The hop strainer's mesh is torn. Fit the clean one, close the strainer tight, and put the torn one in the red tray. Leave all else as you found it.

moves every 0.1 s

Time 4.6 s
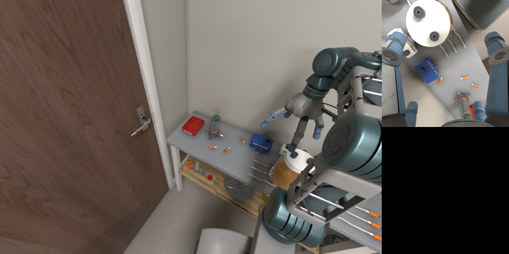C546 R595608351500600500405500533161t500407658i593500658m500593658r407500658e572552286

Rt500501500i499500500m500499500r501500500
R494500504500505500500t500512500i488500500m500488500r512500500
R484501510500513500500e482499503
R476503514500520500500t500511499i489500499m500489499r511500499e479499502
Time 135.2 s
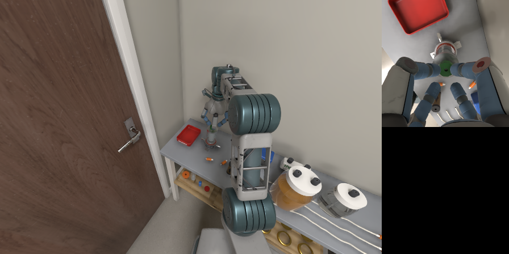C546 R530636389500600501599501490034t500474656i526500656m500528657r473500657e536561318

R513492470499455499500t500494502
R516497465500454500500t500497501m500502500
R518500463500453500500
R518501462499453500500
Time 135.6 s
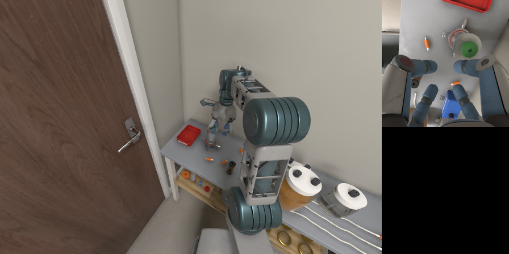C546 R536635375500600501584500554045t500468657i532500657m500532657r468500657e542555304

R517501462499453500500
R517501462499454500500
R517502462499454500500
R517506462499453500500
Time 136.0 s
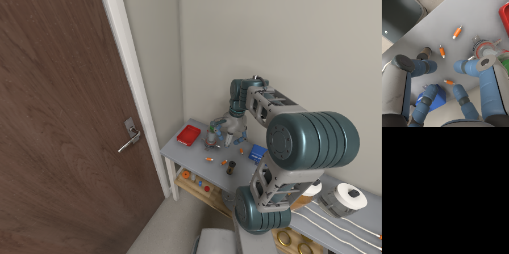C546 R543635359500600501530499595046t500468657i532500657m500532657r468500657e549552289

R516512464499455500500
R513525473499466500500
R508536483499479499500
R503534492499490499500
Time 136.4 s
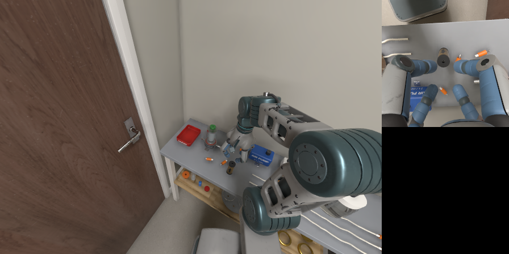C546 R549645347500600500479500598046t500468657i532500657m500532657r468500657e554552281

R501524497500497500500
R500515499
R500508501
R500503501
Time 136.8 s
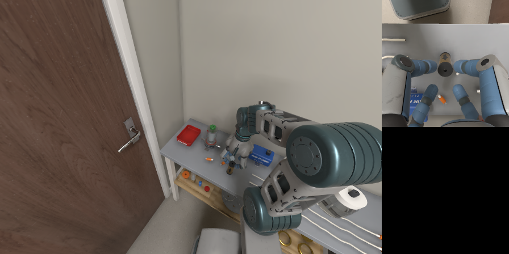C546 R549653346500600500477500597046t500468657i532500657m500532657r468500657e555552284

R500501500
hold
hold
R500507500
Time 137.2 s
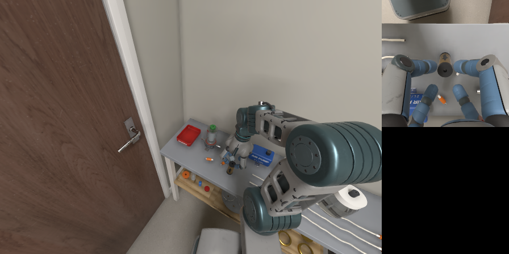C546 R549654346500600500477500597046t500468657i532500657m500532657r468500657e555552284

R501515500
R501518500
R501517500
R500512499
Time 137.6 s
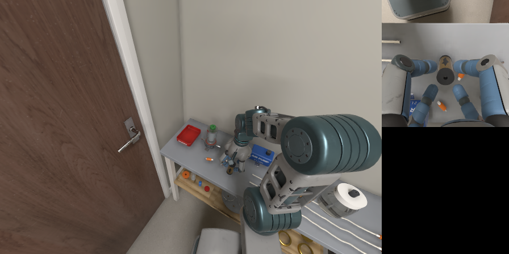C546 R549661346500600500477500597046t500468657i532500657m500532657r468500657e554552289

R500507500
hold
R500501500
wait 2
Rt500505500i496500500m500496500r504500500
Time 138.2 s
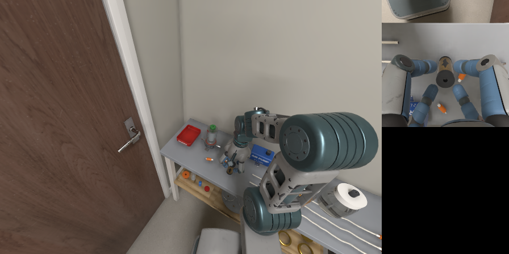C546 R549662346500600500477500597045t500468657i532500657m500532657r468500657e554552290

hold
Ri496500500m500496500r504500500
Rt500505500i496500500m500496500r504500500
Ri496500500m500496500r504500500
Rt500505500i496500500m500496500r504500500
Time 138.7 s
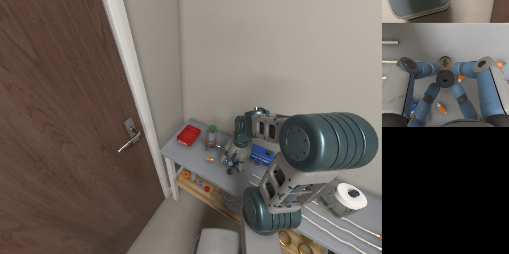C546 R549662346500600500477500597033t500475657i527500657m500527657r473500657e554552290

Rt500505500i496500500m500496500r504500500
Rt500505500i496500500m500496500r504500500
Rt500499500i496500500m500501500r504500500
Rt500503499i497500499m500496499r503500499
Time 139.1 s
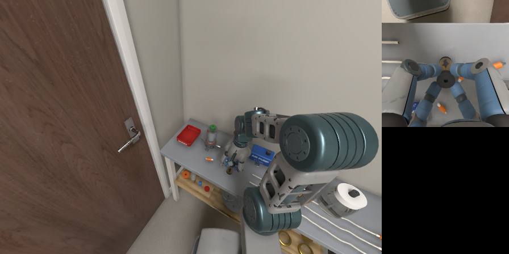C546 R549662346500600500477500597029t500477658i524500658m500525658r476500658e554552290

Rt500507497i492500496m500490496r509500496
Rt500511495i486500493m500484493r514500493
R500498500i486500493r514500493
R500491500m500485493
